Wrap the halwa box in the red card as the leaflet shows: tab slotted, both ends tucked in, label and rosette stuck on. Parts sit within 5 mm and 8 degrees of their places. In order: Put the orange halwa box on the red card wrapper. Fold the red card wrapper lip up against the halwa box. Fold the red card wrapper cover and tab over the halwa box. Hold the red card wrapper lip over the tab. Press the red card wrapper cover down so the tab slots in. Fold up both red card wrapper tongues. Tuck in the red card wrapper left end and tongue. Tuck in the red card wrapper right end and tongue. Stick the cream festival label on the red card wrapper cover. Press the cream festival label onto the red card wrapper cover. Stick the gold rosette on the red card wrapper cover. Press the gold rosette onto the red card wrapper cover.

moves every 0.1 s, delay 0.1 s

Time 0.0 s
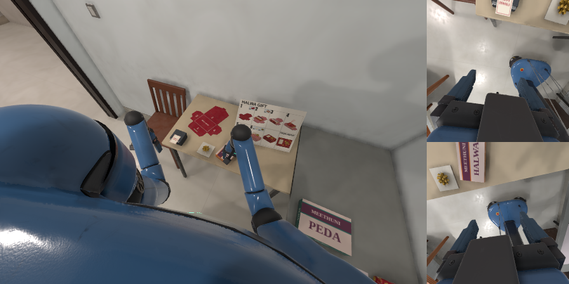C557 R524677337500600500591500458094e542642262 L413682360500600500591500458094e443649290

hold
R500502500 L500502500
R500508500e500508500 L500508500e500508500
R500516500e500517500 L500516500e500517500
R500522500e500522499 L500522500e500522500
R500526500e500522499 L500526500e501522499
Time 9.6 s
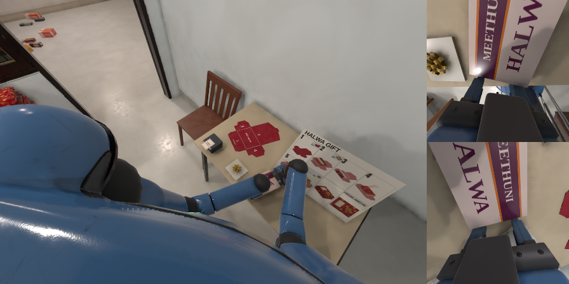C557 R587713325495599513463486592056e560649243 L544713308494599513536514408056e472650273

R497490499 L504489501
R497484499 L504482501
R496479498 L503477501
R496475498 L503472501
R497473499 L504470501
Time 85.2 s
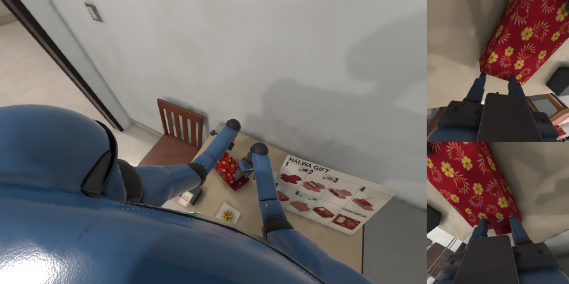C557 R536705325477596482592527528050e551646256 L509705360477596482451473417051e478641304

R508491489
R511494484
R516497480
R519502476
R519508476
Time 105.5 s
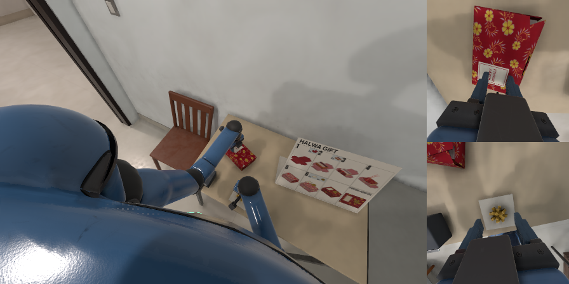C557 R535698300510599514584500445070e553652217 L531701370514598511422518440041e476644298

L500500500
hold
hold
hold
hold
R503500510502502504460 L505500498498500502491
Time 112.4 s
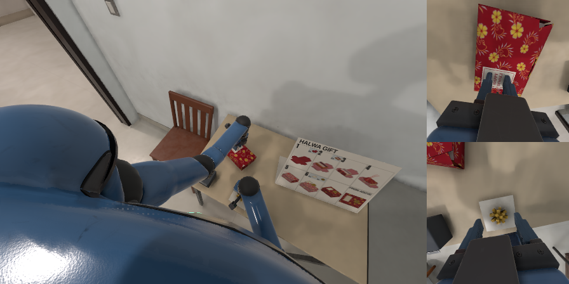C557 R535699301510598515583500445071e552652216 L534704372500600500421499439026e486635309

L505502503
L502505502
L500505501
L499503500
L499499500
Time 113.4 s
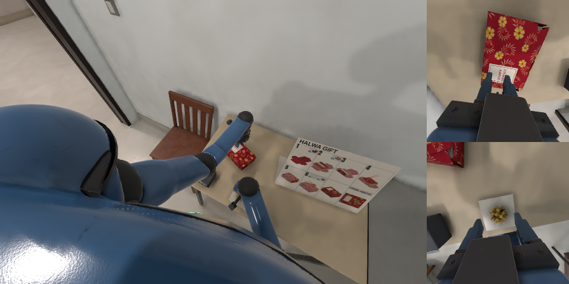C557 R535699300509599514583500445071e553652216 L536697374500600500421500439026e488633311

L500499501
hold
hold
hold
R500505499 L489499503500500500534
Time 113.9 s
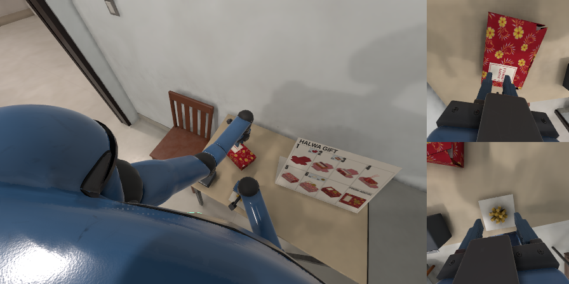C557 R535699300509599514583500445071e552652216 L536696374500600499421499439026e488633310

R500510500 L477499507
R500515500 L466499511
R499518500500499500500 L460498514
R499519500 L461498514
R500516500 L465498512
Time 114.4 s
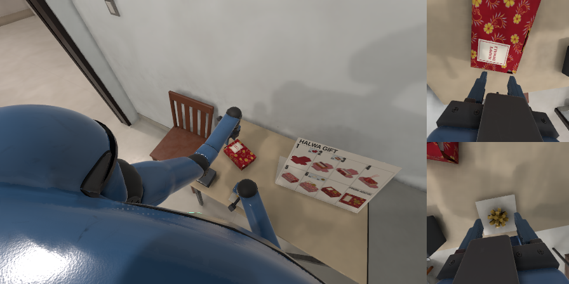C557 R535706300509599514584500446071e553652216 L521695379500600500421500439055e481636311

R500512500 L474499509
R500509499 L483499506
R500504500 L491499503
hold
hold
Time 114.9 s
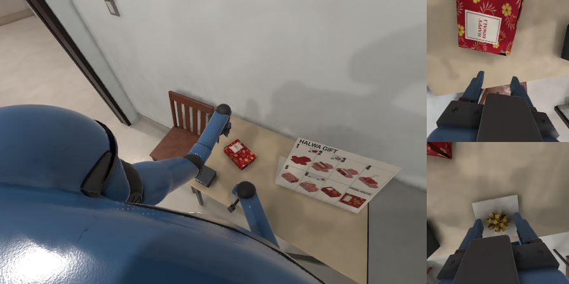C557 R535711300509599515584500446071e553652215 L510695383500600499421500439060e475637311

R500500500500500499497
hold
R500500500500500500500
hold
R500499499500500500497
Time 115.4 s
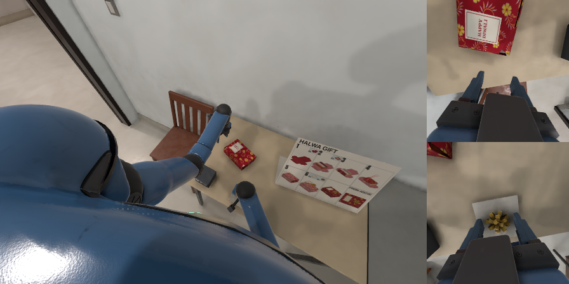C557 R535711301510598515584500446068e553652216 L510695383500600499421499439060e475637311

hold
R500500500500500500497
hold
R500500500500500500497
hold
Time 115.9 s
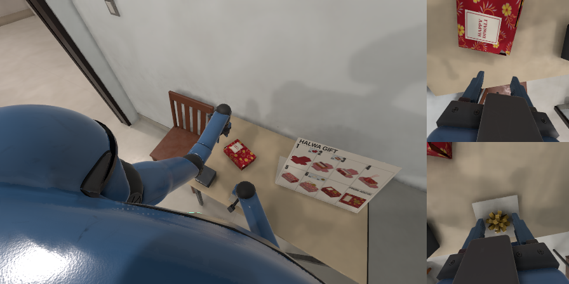C557 R535711300510598514584500446058e553652216 L510695383500600499421499439060e475637311

R500500500500500500497
hold
R500499500500500500497
hold
R500500500500500500497
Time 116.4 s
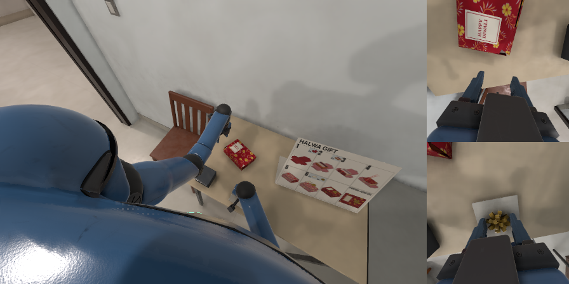C557 R535711300510598514584500446053e553652216 L510695383500600499421499439060e475637311

hold
R500500500500500500497
hold
R500499500500500500497
hold
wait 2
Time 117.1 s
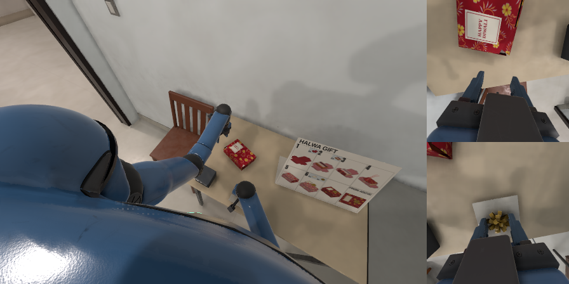C557 R535711301510598514584500446047e553652216 L510695383500600499421499439060e475637311

R500494499
R500488499
R500481500
R500476502
R501478511500502500500
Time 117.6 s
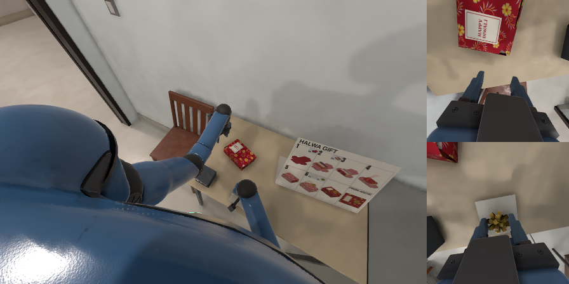C557 R535705301510598515584500446047e553652216 L510695383500600499421499439060e475637311

R503483522500504500500
R506482533500506500500
R507479541500507500500
R507477544499507500500
R507478545499507500500
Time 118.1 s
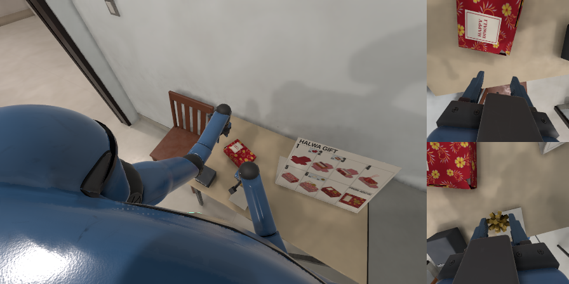C557 R538694317511599513578500438047e549652230 L510695383500600499421499439060e475637311

R507486546500508500500
R508495547500508500500
R508503549500508500500
R508509548501508500500
R508512544501508500500
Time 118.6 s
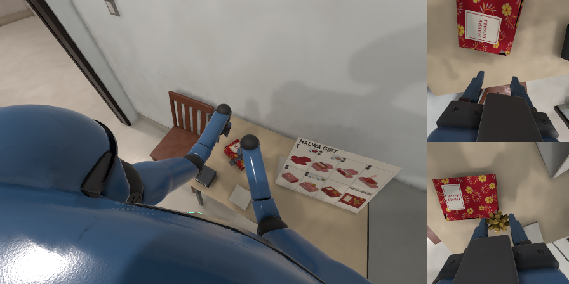C557 R542690343512599510568499427047e546645256 L510695383500600500421499439060e475637311

R507512539501507500500
R504512526501504500500
R501512513501502500500
R500508504
hold
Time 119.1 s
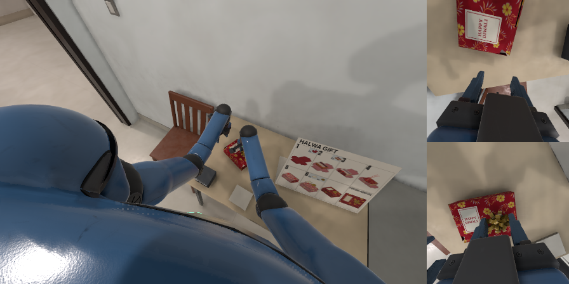C557 R545697358513599509561499421047e546636272 L510695383500600499421499439060e475637311

hold
hold
R499506500
R499511500
R500510500
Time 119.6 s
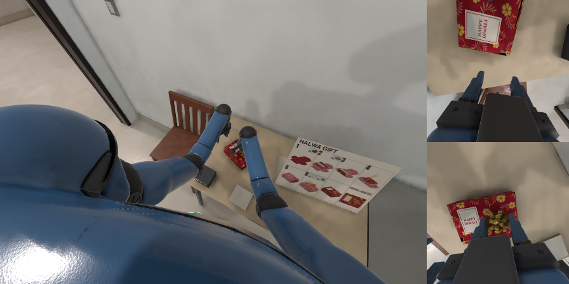C557 R545699358513599510561500421047e546636272 L510695383500600499421499439060e475637311

R500507500
R500504500
R500503500500499500515
hold
hold
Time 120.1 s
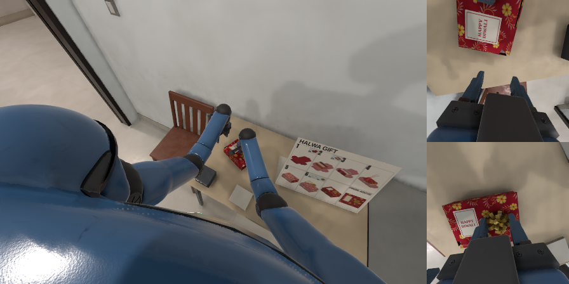C557 R545702358513599510562500421047e546636273 L510695383500600499421499439060e475637311

hold
hold
hold
R500498500
R500494500
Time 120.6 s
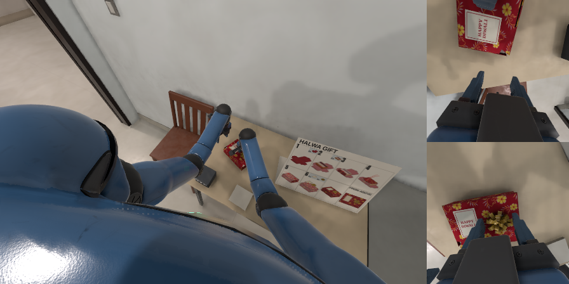C557 R545702358513599510562500422062e546636273 L510695383500600499421499439060e475637311

R500488500
R503485502
R506485504
R505490504501500499500
hold
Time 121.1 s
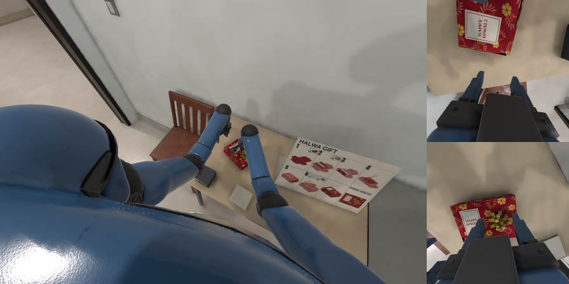C557 R546696359513599510562500422062e546636273 L510695383500600499421499439060e475637311

hold
R499499500500500500497
hold
hold
hold
R500500499500501500497
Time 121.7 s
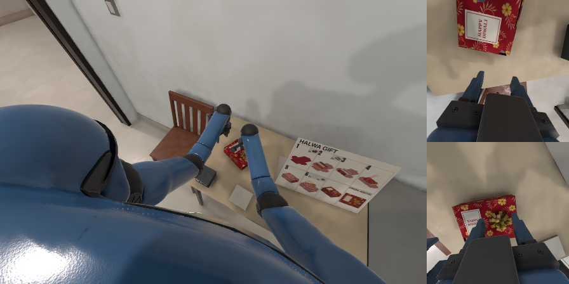C557 R546695359514598511562500422059e546636273 L510695383500600499421499439060e475637311

hold
R500500500500500500497
hold
R500500500500500500497
hold
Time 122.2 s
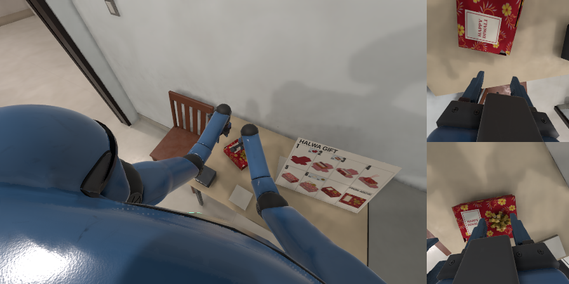C557 R546695359514598511562500421053e546635273 L510695383500600499421499439060e475637311

R500499500500500500497
hold
R500499500500500500497
hold
R500500499500500500497
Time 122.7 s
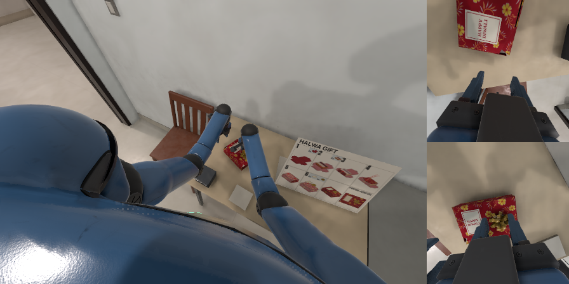C557 R546695359514598511562500421044e546635273 L510695383500600499421499439060e475637311

hold
R500500500500500500497
hold
R500500500500500500497
hold
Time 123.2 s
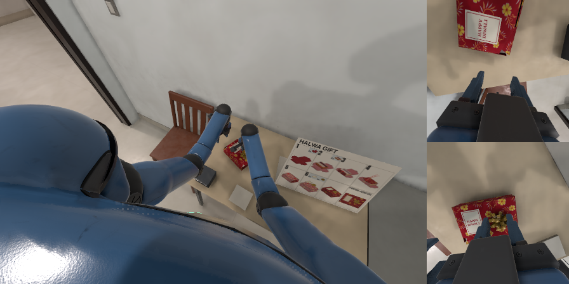C557 R547695359514598511562500421038e546635273 L510695383500600499421499439060e475637311

R500499500500500500497
hold
R500499500500500500497
R500500499
R500500499500500500497
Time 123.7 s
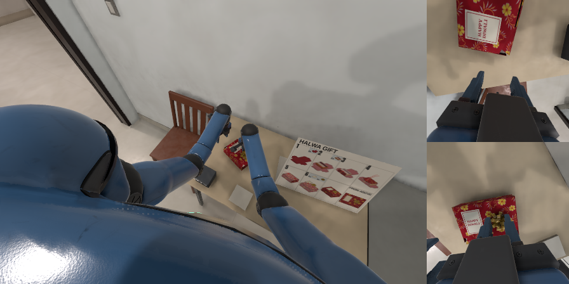C557 R547695359514598511562500421029e546635274 L510695383500600499421499439060e475637311

hold
R500500500500500500497
hold
R500499500500500500497
hold
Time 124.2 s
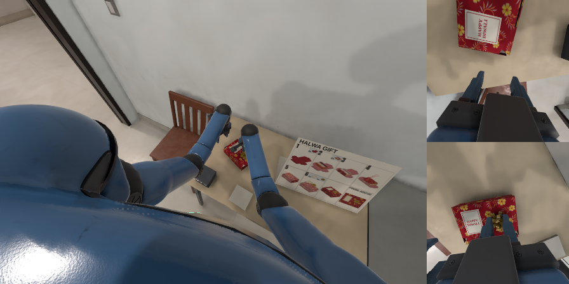C557 R547696359514598511562500421023e546635273 L510695383500600499421499439060e475637311

R500500500500500500497
hold
R500500500500500500497
R500502500
R500506500
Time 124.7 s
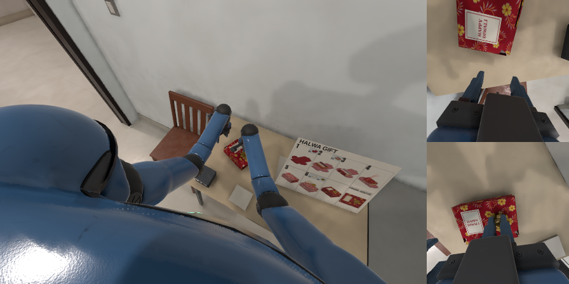C557 R547696359514598510562500421014e546635274 L510695383500600499421499439060e475637311

R500507500
R500506500
R500505499
hold
hold
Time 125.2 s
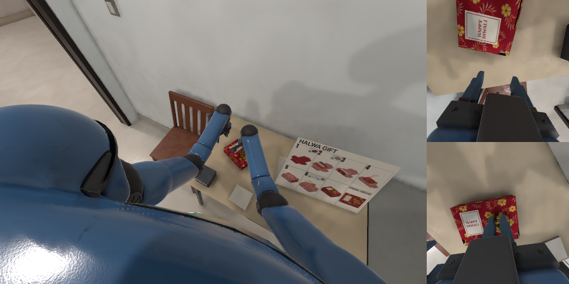C557 R547697360514598511562500421014e546635275 L510695383500600500421500439060e476637312

hold
hold
R500500499
R500494499500500500540
R500487500500500500540
R500481500500500500540
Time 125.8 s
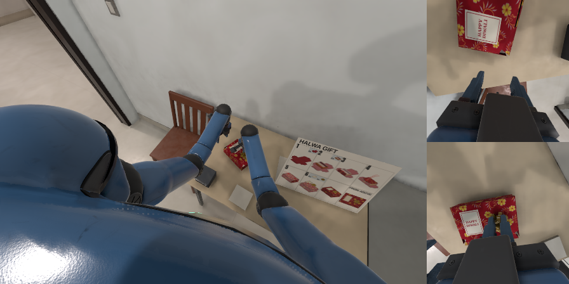C557 R547696359514598510562500421014e546635273 L510695383500600499421499439060e475637311

R500478500500500500540
R500479500500500500534
R500487500
hold
hold
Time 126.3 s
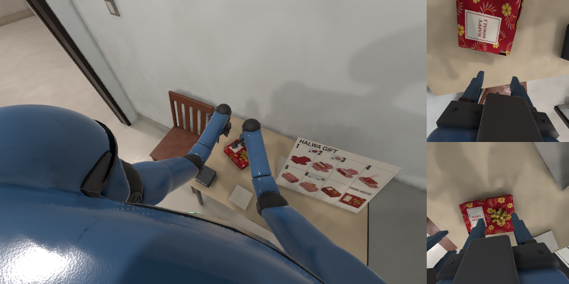C557 R547687359514598511562500421060e546635274 L510695383500600499421499439060e475637312

hold
hold
hold
hold
hold
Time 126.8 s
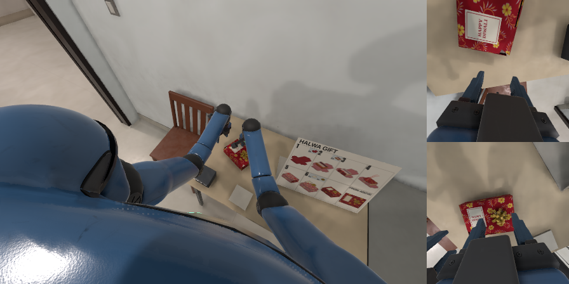C557 R547687359514598510562500421060e546635274 L510695383500600499421499439060e475637311

hold
hold
hold
hold
hold
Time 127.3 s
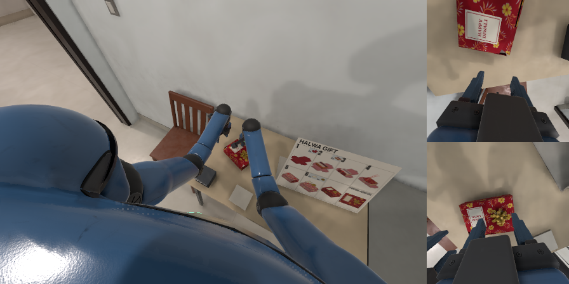C557 R547687359514598510562500421060e546635274 L510695383500600499421499439060e475637311

done
